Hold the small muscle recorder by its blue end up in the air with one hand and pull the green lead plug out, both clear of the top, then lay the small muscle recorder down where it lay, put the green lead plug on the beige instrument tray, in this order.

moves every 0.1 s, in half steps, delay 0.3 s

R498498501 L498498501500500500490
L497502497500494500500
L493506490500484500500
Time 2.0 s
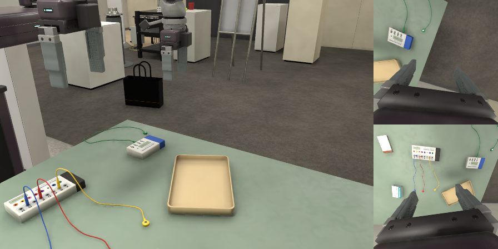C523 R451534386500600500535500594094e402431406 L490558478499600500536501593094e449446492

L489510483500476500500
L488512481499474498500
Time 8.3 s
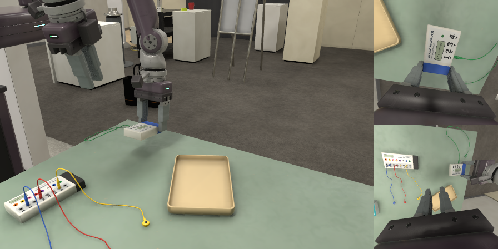C523 R452543406515595527534469589022e402435406 L474586450491598482414502551059e451467478

R498524570530504483500 L493468498467488516500
R498522565530504481500 L495470497469488515500
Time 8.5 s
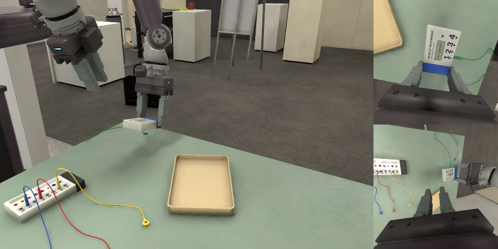C523 R452547415522590538532456584022e402438406 L473583450486594470412502547059e452467483

R498518557527502484500 L494474500473490514500
R499516546521502487500 L494478500478492511500
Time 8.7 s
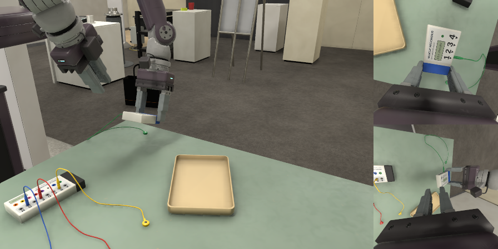C523 R452550422527583548530445578022e402443407 L472579449482589458410502543059e453466487

R498512536516502491500 L496482499484494509500
R497508526512500492500 L496486499488496508500
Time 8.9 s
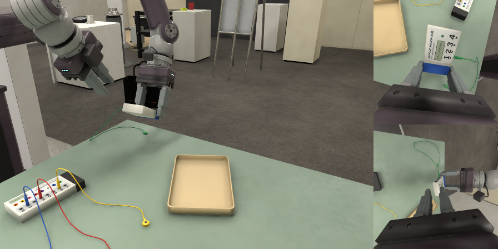C523 R452552429533576556527436571022e402447407 L472576449480583448408502539059e454467491

R497504518508500493500 L498492499493498504500
R497502509 L498496501496498501500
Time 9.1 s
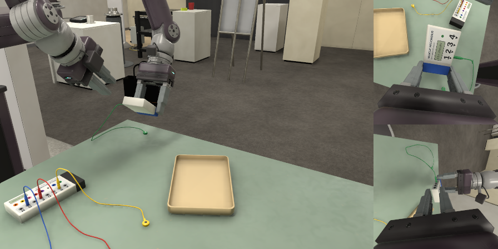C523 R452554434536571561525430567022e403450408 L472574449479578442407501536059e454467493

R497500503502500499500
hold
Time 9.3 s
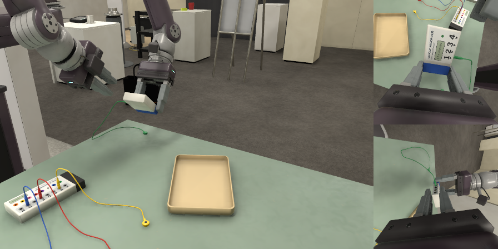C523 R452555436538568563523427564022e403452408 L472573449477575438406500535059e455468494

hold
hold
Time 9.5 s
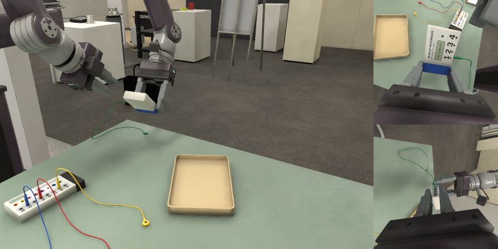C523 R452555437539567564523426563022e403453408 L472573449478575437406500534059e455468494

hold
R496498501
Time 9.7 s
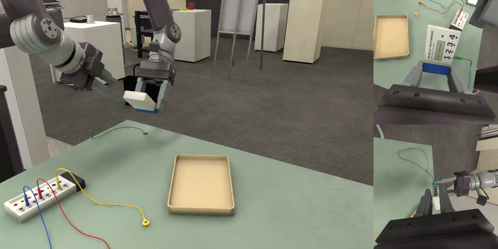C523 R452555437538566564523426563022e403453408 L472573449478575437406500534059e455468494

hold
R496496501
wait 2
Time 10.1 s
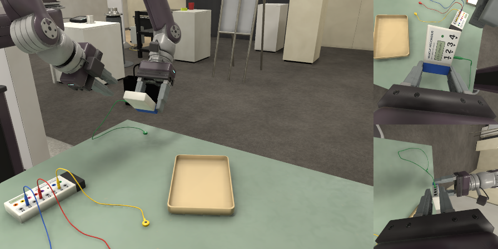C523 R452555437538566564523426563022e403453408 L472573449478575437406500534059e455468494

hold
R504514505501500498500
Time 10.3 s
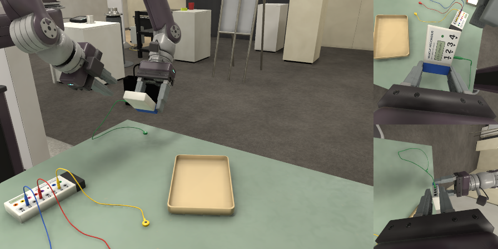C523 R452555437538566564523426563022e403452408 L472573449478575437406500534059e455468494

R512530511503498497500
R517536522503498497500
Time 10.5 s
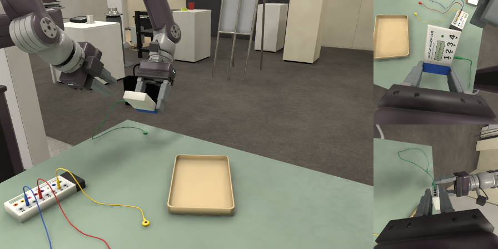C523 R452555437538566564523426563022e403452408 L472573449478575437406500534059e455468494

R519534530
R518530532
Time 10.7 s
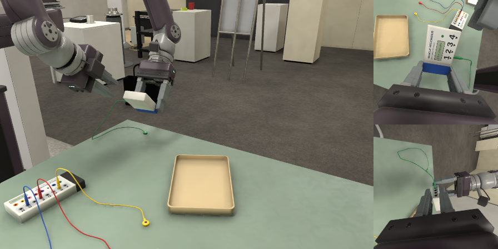C523 R453558438538565565522425562022e405456408 L472573449478575437406500534059e454468494

R513526530 L496496501
R509520524
